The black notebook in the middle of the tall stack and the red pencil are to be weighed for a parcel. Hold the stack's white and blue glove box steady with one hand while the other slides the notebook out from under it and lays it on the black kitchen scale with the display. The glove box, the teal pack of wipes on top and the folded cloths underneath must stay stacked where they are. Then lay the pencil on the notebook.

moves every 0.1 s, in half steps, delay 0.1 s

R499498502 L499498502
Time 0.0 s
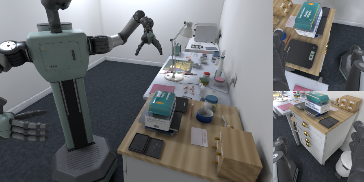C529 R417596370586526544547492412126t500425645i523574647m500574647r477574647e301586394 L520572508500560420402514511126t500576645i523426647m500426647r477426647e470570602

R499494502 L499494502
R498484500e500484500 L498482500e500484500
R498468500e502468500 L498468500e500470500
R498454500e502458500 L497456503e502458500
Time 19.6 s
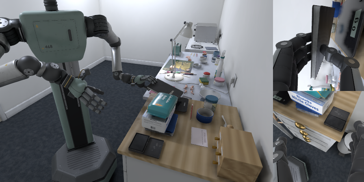C529 R460601415578562510518494402126t500425645i523574647m500574647r477574647e334577393 L530627508582493443506600496006t500511642i523487647m500487647r477487648e457576595

L507518494509500512500
L512522491512500516500
L512524491513500520500e542476502
L506522492513500521500e599460491
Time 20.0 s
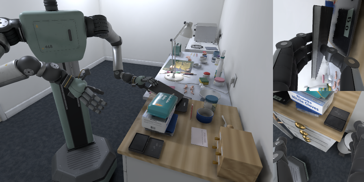C529 R460601415578562510518494402126t500425645i523574647m500574647r477574647e335577393 L532631506582504443497600502006t500511643i523487647m500487647r477488647e460574596

L502520493513500520500e649448468
L503520495515500521500t500478491i500519490m500520490e665442444
L501518498516500523500e650440429
L500518500518500524500t500475488i500517491m500518491r500518490e629442420
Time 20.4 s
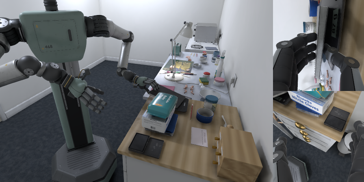C529 R460600415578562510518494402126t500425645i523574647m500574647r477574647e335577393 L533637505579524444480597514007t500514645i523489645m500490646r477490646e488563589

L498518500518500524500e606444419
L498516500516498523500t500471485i500514493m500515492r500516492e588448421
L498512500512498518500t500473486i500513494m500514493r500514493
L498516500512500518500t500486494i500506497m500507497r500507497
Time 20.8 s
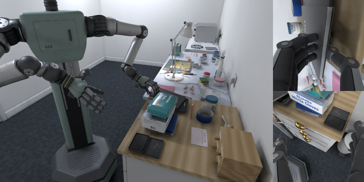C529 R460600415578561510518494402126t500425645i523574647m500574647r477574647e334576393 L534641505573545449463590525008t500516646i523491644m500491645r477491645e511551572

R500500502 L499516502512500518500t500501500i500501500m500501500r500501500
L496516501512500518500i500501500m500501500r500501500
L497516503513500520500t500502500
L496516501513502521500t500503501i500502500m500502500r500502500
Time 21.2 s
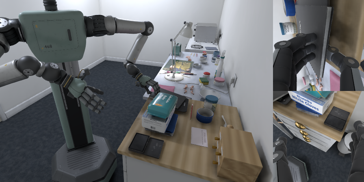C529 R460601415578561510518494402126t500425645i523574647m500574647r477574647e334577393 L534641505569554452456584531011t500515646i523487644m500487645r477487645e520544560

L495516503516502523500t500505500i500502499e544444393
L493516504515500521500t500510500i500500499m500500499r500500499
L489514507513500521500t500514500i500495501m500496500r500496500
L488514509511500518500t500517500i500491501m500493500r500493500e513464435
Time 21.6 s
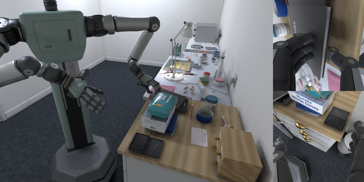C529 R460601415578561511518494402126t500425645i523574647m500574647r477574647e335577393 L534641504563564456448577537015t500515645i523483645m500482646r477482646e528535543

Lt500519500i500491501m500494500r500494500e506476466
Lt500521502i500493501m500496500r500496500
Lt500518501i500497501
Lt500510501i500502501m500501501r500501501
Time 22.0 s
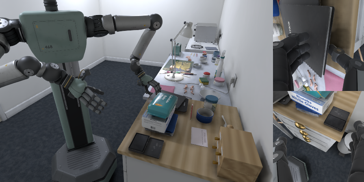C529 R460601415578562511518494402126t500425645i523574647m500574647r477574647e335577393 L533643505559570459443572540035t500528644i523473646m500475646r477475646e529531536

Lt500508501i500504500
hold
L495502503t500505502m500501500r500501500
hold
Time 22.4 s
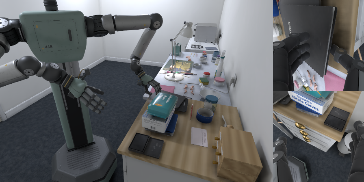C529 R460601415578562511518494402126t500425645i523574647m500574647r477574647e334577393 L533643505558570459442571540037t500530644i523475647m500476647r477476647e530530535

Lt500504503
L495500503t500503503
L486500510503500503500e499492504
L477500516506500507500t500503502e498488507
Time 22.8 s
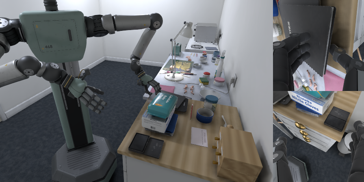C529 R460601415578562511518494402126t500425645i523574647m500574647r477574647e334577393 L533643506558571459442571540035t500528645i523476646m500476647r477476647e530530535

L470494520506500507500t500503501e498488507
L468490520504500507500e498484507
L475476514504500509500t500500499e497464488
L487462505506500509500t500496499i500501500m500502500r500502500e498442457
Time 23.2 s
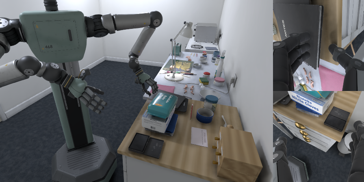C529 R460601415578562511518494402126t500425645i523574647m500574647r477574647e334577393 L527642510554575463438566543037t500530646i523476646m500476647r477476647e529527536

L502456493506500509500t500492499i500505500m500505500r500505500e494420433
L517458484507500511500t500493499m500505500r500505500e484406417
L538466470507496513500t500493499i500505500m500505500r500505500e471392396
L558472457508492517500t500494499i500505500m500505500r500505500e453386408
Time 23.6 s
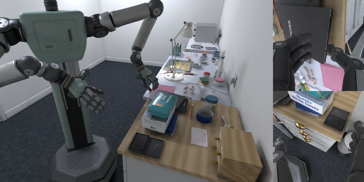C529 R460601415578562511518494402126t500425645i523574647m500574647r477574647e334577393 L530633507548581466433559546026t500524645i523480646m500480647r477480647e528511524

L576480447511490518500t500494500i500504500e448398438
L585486443510488516500t500498500i500501500m500502500r500501500e459428477
L588488440510488516500t500489496i500505498m500506498r500506498e477458508
L586492440511488518500t500498500i500501500m500501500r500501500e494488528
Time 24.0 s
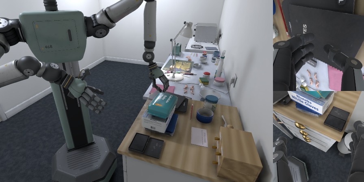C529 R460601415578562511518494402126t500425645i523574647m500574647r477574647e334577393 L546630495540588475424547544018t500519645i523483646m500484647r477484647e518491511

L584498441511486518500t500493498i500504499m500504499r500504499e513516536
L581504444510488516500t500502502i500499501m500498501r500498501e525542537
L581508444508488517500t500502501e534562531
L580512446508488517500e536578514
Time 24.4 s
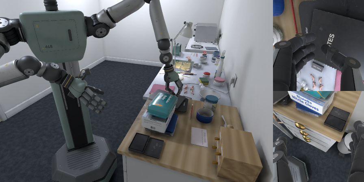C529 R460601415578562510518494402126t500425645i523574647m500574647r477574647e334577393 L565631482530594484415534540011t500515644i523486646m500486646r477486646e520493519

L576512449510490514500e534582494
L575510451509490512500e528576460
L564506460507490511500e516556437
L549504466504492509500e506540431
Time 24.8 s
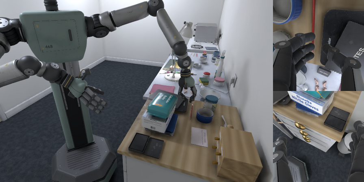C529 R461600415578562510518494402126t500425645i523574647m500574647r477574647e334576393 L582634471520598492409521535014t500517645i523485646m500485647r477485647e527509518

L525500477
L506498492
hold
hold
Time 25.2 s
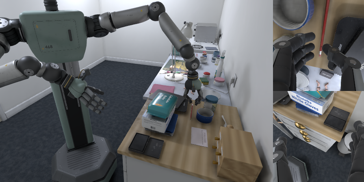C529 R460601415578562511518494402126t500425645i523574647m500574647r477574647e334577393 L587635467516598494407517533014t500517645i523485646m500485647r477485647e528514509

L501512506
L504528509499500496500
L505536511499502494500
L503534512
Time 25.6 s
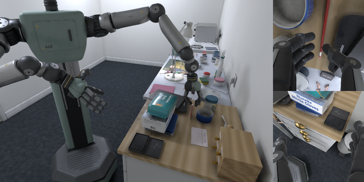C529 R460601415578562510518494402126t500425645i523574647m500574647r477574647e334577393 L588639468518598494407519533014t500517645i523485646m500485647r477485647e528516509

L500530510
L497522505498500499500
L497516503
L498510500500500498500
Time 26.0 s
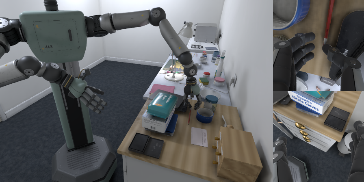C529 R460601415578562511518494402126t500425645i523574647m500574647r477574647e334577393 L588646469519598493408520533014t500517645i523485646m500485647r477485647e529521509

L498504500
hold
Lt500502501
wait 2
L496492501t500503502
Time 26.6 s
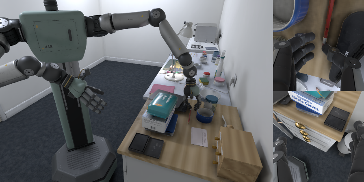C529 R460601415578562511518494402126t500425645i523574647m500574647r477574647e334577393 L588647469520598493408521533013t500516644i523485646m500485647r477485647e529522508

L496484501
L495486495
L493492489t500500499
L493500489t500499499
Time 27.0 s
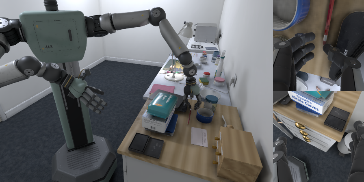C529 R461601415578562511518494402126t500425645i523574647m500574647r477574647e334577393 L588645469520598493408521533016t500518646i523485646m500485647r477485647e529521509

L494506493
L495508497e497504478
L498508499t500498500i500501500m500502500r500502500e495502472
L497508503t500496500i500505500m500505500r500505500e494500468
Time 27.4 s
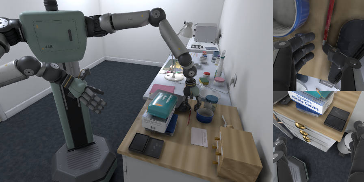C529 R460601415578562510518494402126t500425645i523574647m500574647r477574647e334577393 L587647467520598493408521533014t500517645i523485646m500485647r477485647e529521506

L498506509m500506500e493496471
L500508516t500497501i500505500m500506500r500506500e498502490
L501508522t500500501i500505500m500506500r500506500e503508512
L503506528t500504501i500505500m500506500r500506500e505510521
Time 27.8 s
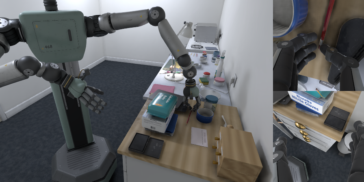C529 R460601415578562511518494402126t500425645i523574647m500574647r477574647e334577393 L587648468520598493408521533003t500511644i523489647m500490647r477489647e528520502

L504504534i500505500m500501500r500505500e507512521
L507504537t500502501i500500499m500502499r500501499e507514529
L508506541t500499500i500500499m500502498r500501498e508518533
L511504545t500498500i500500499m500503499r500501499
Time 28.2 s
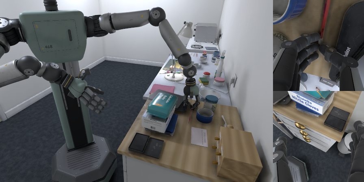C529 R460601415578561511518494402126t500425645i523574647m500574647r477574647e334577393 L589648473520598492408521533000t500510643i523494646m500493647r477495647e529521508

L513504546m500504498
L515504546
L515502546
L514502542
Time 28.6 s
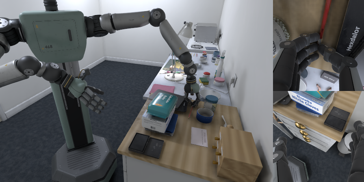C529 R460601415578561511518494402126t500425645i523574647m500574647r477574647e334577393 L592648481520598493408521533000t500507642i523493646m500492647r477496646e530523514

L511504538i500501500
L506504532
L502504524
L500504516
